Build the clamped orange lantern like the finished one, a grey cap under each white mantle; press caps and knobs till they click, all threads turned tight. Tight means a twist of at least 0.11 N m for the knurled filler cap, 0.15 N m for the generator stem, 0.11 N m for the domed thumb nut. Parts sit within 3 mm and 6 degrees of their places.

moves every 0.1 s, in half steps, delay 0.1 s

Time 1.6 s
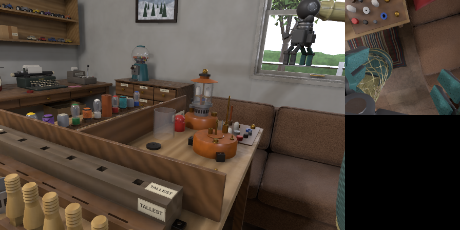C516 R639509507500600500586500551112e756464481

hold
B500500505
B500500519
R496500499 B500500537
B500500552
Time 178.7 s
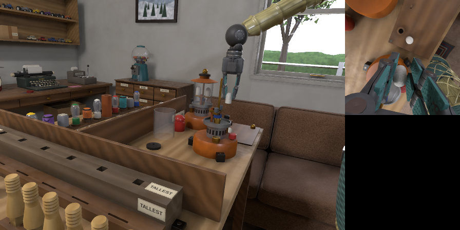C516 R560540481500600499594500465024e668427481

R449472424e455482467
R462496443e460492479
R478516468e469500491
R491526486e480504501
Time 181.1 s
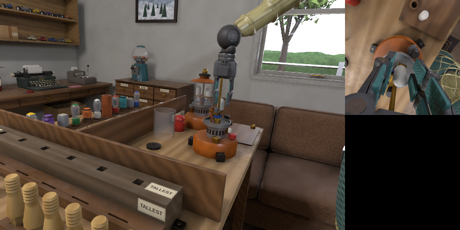C516 R550545465500600498594499465034e653424473

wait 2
R500474500e513498501
R500448502e526494498
R511440512500494500500e537494502
R522454526500488500500e546502512
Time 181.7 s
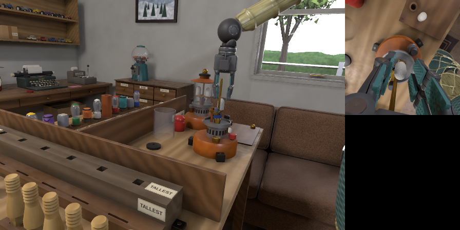C516 R551537466500600498594500466034e655423473

R542486550500480500500e557518534
R559516568500472500504e566534552
R566552573500466498500e560546564
R559580566500460500500e543554568
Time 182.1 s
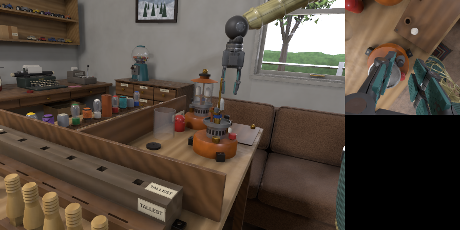C516 R561536477500600498598500482038e668426480

R543602552502458500500e519558565
R531612534502458500500e497556558
R516616517501464498500e474550547
R505606505502470500500e462542538
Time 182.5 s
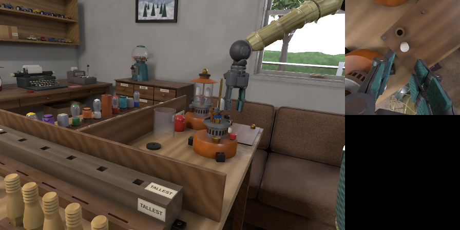C516 R570559487501600498599500513038e673438494

R500576498500480500500
R500544498500490500500
R500518500
hold
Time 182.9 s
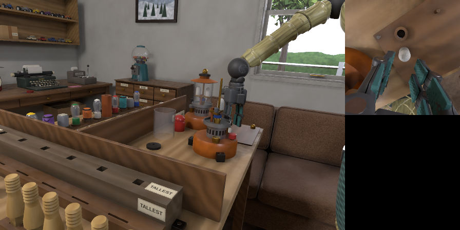C516 R570573487501600498597499525038e666445500

hold
R500520498
R500542498500500502500e481514508
R500544498e482516510
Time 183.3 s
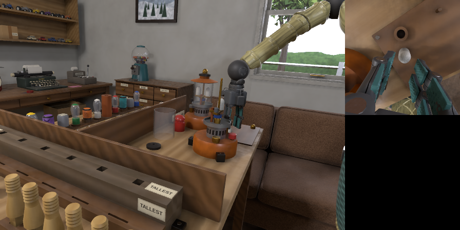C516 R570576487501600499597499525038e665446500

R500530500e485510506
R501514498e490504502
Re498502500
hold
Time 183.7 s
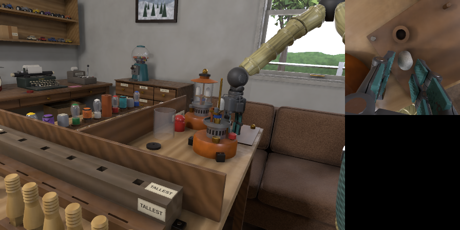C516 R570582487500600499597500525038e662448502

R500498500500500500484
hold
hold
hold
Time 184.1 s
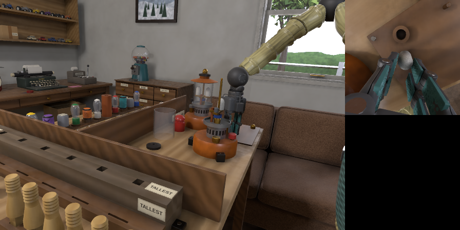C516 R570582487500600499597500525024e662448502

hold
hold
R500470500500504500497
R500438500500506500500e532478486
R501406496500508500500e546468479
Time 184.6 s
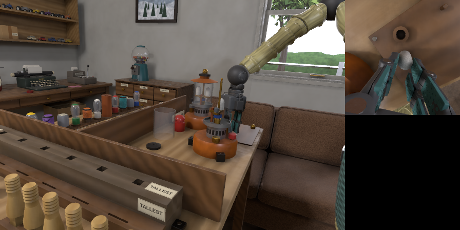C516 R570578487500600499597500523024e663447501

R500390490500512500500e548462470
R496384474500516500500e540456460
R493388454500520498500e528452452
R486390440500522498500e514448445
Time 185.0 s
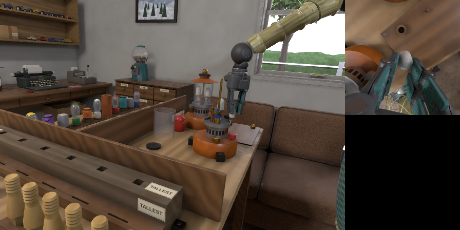C516 R570555484500600499599500514024e673439495

R478394433500522498500e505448441
R471398431500522498500e494448440
R465402430500522500500e486452440
R457404430500524500500e477454438
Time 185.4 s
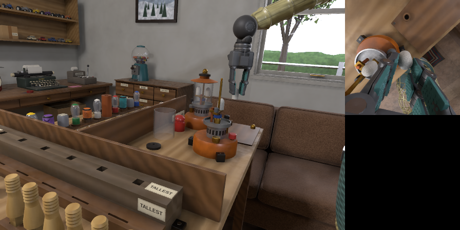C516 R565532470500600499600499497024e675428482

R451408431498524500500e468456436
R441414434498524500500e456460436
R433422435500522500500e447466441
R432444446500518500500e443478450
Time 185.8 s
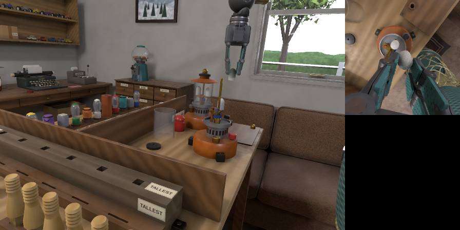C516 R554513455500600499598500480024e668418468

R437470459498516500500e444486462
R453504476498512500500e452494478
R473536488500510500500e461500491
R487574497500512500500e465506500
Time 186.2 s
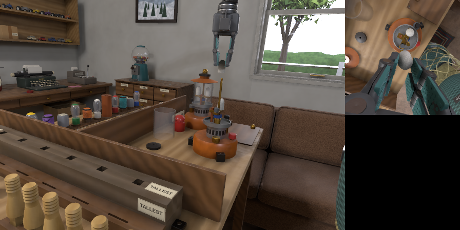C516 R542509447500600499595499469024e657414459

R496598501500514500500e464508502
R500606502500514502500e462510503
R502602500500512502500e460510503
R502572500500508500500e467508501
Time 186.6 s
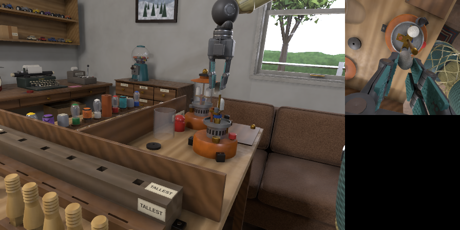C516 R541530447500600499592499460024e648416459

R500540498498504500500
R500516500
hold
hold
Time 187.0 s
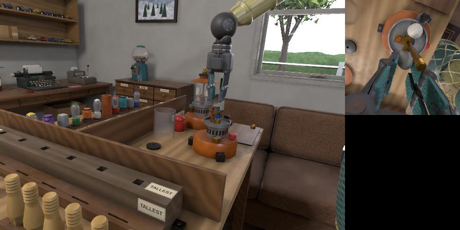C516 R541538447500600498590499457024e643417460

hold
R500504498502500500500
R500508498
R500512498502500500500
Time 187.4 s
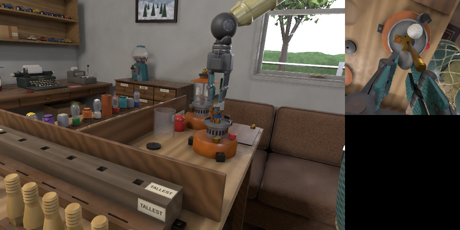C516 R541538447500600499590499457024e643417459

R500514498
R500516498
R500516498
R502516500
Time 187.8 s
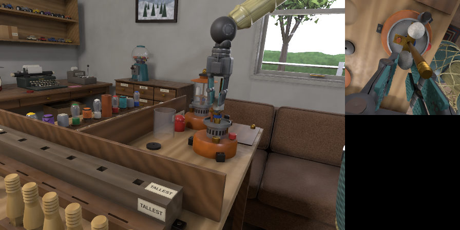C516 R541541447500600499590499457024e641417458

R500512500
R500506500
hold
hold
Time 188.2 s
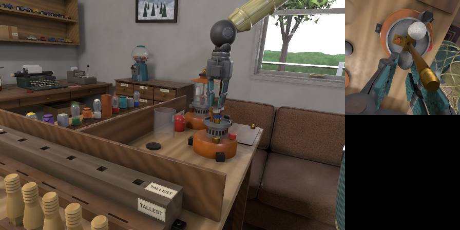C516 R541543447500600499590499457024e640418458

hold
R500500500500500500510
hold
hold
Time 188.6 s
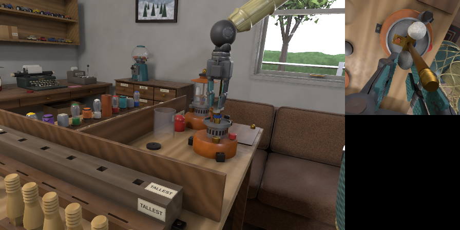C516 R541543447500600499590499457032e640418458

hold
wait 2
R500476498e515498503
R498452499e525494500
R486440503e520494497
